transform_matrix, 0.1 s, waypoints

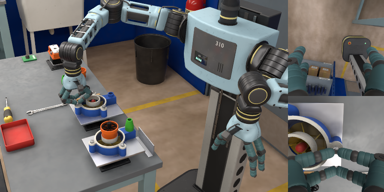R 525 -302 943, 0 1 -100, 98 -20 0, 3, tips 19 -10 108, 19 10 108, -19 6 107, -19 -5 107. L 371 333 1046, 0 0 -100, 0 -100 0, 112, tips 19 66 131, 19 -66 131, -19 -66 131, -19 66 131. Base. Camera 1029 686 1682, -55 -64 -54, -77 64 3
right matrix: 0.197 0.980 0.000 0.525 0.980 -0.197 0.007 -0.302 0.007 -0.002 -1.000 0.943; gripper: 0.003; thumb: 0.019 -0.010 0.108; index: 0.019 0.010 0.108; middle: -0.019 0.006 0.107; ring: -0.019 -0.005 0.107
left matrix: 1.000 0.001 -0.002 0.371 0.001 -1.000 -0.001 0.333 -0.002 0.001 -1.000 1.046; gripper: 0.112; thumb: 0.019 0.066 0.131; index: 0.019 -0.066 0.131; middle: -0.019 -0.066 0.131; ring: -0.019 0.066 0.131
base: 0.000 0.000 0.000

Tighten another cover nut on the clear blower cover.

right matrix: 0.662 0.749 -0.005 0.517 0.749 -0.662 0.004 -0.298 0.000 -0.006 -1.000 0.941; gripper: 0.000; thumb: 0.019 -0.005 0.106; index: 0.019 0.003 0.104; middle: -0.019 0.001 0.104; ring: -0.019 -0.001 0.104
left matrix: 1.000 0.001 -0.002 0.372 0.001 -1.000 -0.001 0.333 -0.002 0.001 -1.000 1.046
base: 0.001 0.000 0.000
